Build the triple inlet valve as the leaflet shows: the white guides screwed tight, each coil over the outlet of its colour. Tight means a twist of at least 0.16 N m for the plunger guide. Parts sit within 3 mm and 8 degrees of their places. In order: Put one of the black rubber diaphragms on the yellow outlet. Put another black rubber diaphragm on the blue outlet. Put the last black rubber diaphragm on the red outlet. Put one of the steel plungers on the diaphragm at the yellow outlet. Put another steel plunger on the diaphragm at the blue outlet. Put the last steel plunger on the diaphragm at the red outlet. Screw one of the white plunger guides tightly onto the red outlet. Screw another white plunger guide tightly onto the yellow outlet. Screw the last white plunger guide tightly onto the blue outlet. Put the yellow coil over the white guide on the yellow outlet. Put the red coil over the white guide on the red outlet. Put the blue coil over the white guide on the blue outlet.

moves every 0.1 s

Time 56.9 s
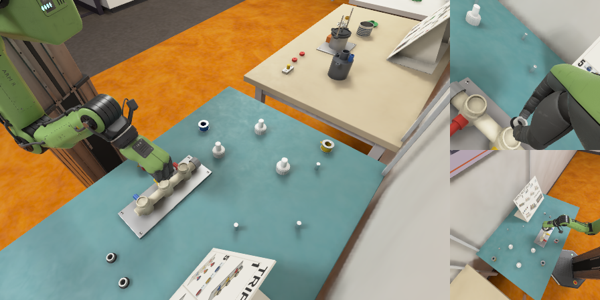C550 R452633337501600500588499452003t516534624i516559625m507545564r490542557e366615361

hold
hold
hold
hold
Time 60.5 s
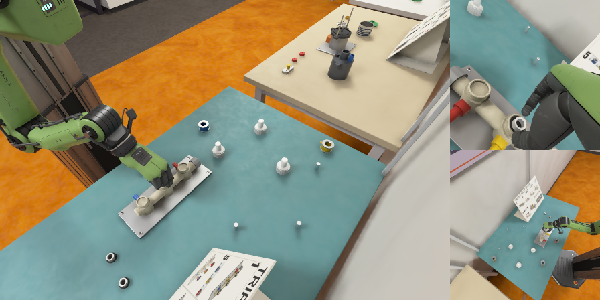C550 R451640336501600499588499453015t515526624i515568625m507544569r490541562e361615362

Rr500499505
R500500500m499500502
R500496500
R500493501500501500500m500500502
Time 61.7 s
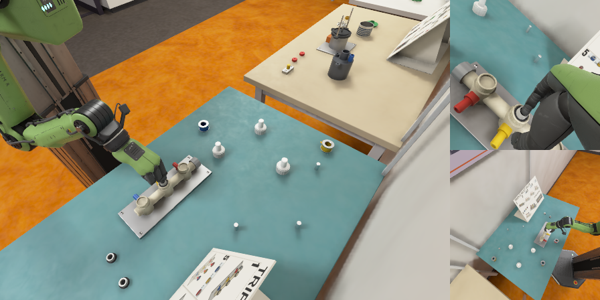C550 R446638339500600500588500453016t515525624i515569625m506544574r490540566e357615363

hold
hold
R499495500500501500500
R498490498500502500500
R496489489500506500500
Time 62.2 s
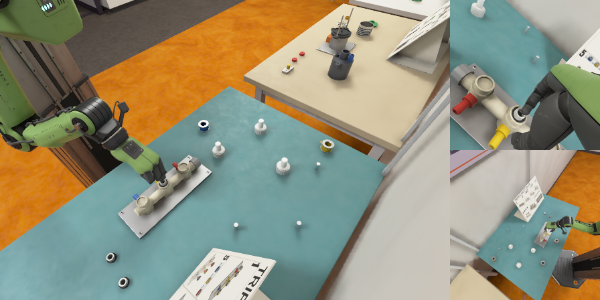C550 R446636339500600500588500452016t515525624i515569625m506544574r490540566e357615363

R492491479500511500500
R488495472500514500500
R486499468500517500500
R485502467500518501500
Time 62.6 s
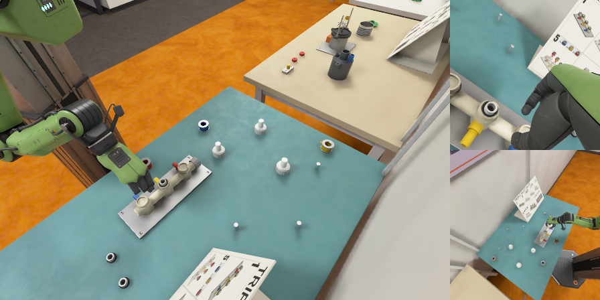C550 R441633328501600500576500435016t515525624i515569625m506544574r490540566e353612350

R485503467500518501500
R486503468499517500500
R487504469499517500500
R487504470500518500500
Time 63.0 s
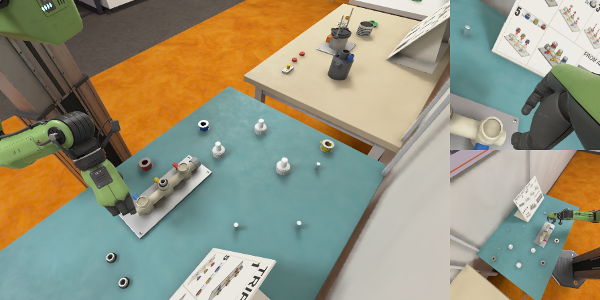C550 R434634314500600500556500417016t515525624i515569625m506544574r490540566e348606338

R488504472500518500500
R489504474500517500500
R489504475499517500500
R489504476500517501500
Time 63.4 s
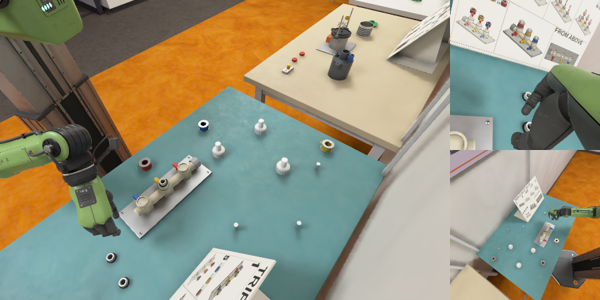C550 R429636303500600500532500405016t515525624i515569625m506544574r490540566e347602331

R490505476500518501500
R491506478500518500500
R491508479499516500500
R491512482499512500500
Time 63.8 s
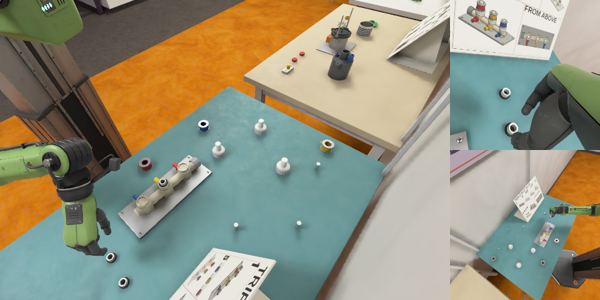C550 R424638294500600500506500400016t515525624i515569625m506544574r490540566e349600327

R493514486500507500500
R496512492
R498508497500498500500
R500505500
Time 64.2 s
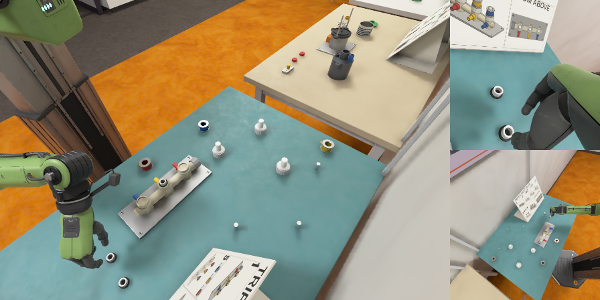C550 R422643290500600500501500400016t515525624i515569625m506544574r490540566e348599327

hold
hold
hold
R500503501500498500500
R500507501500495500500
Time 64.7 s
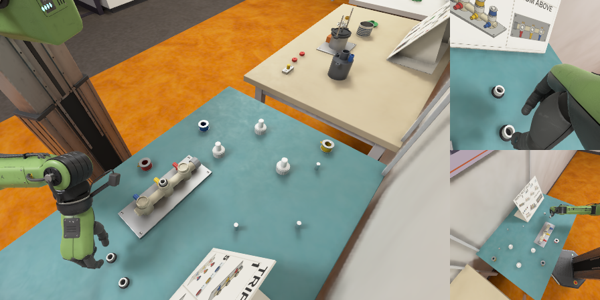C550 R422644290500600500503500400016t515525624i515569625m506544574r490540566e347599327

R500513501500492500500
R501517501500490500500
R501517501500490500500
R500516501500492500500
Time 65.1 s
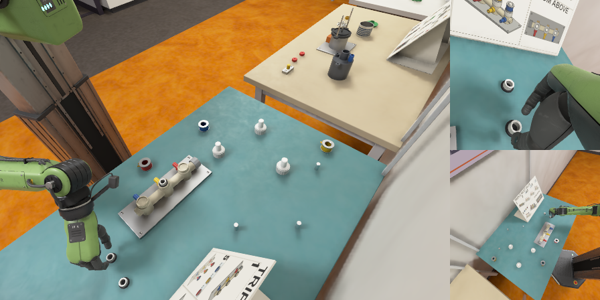C550 R422650290500600500516500401016t515525624i515569625m506544574r490540566e345599328

R501513501500494500500
R500509501500496500500
R500505501
hold
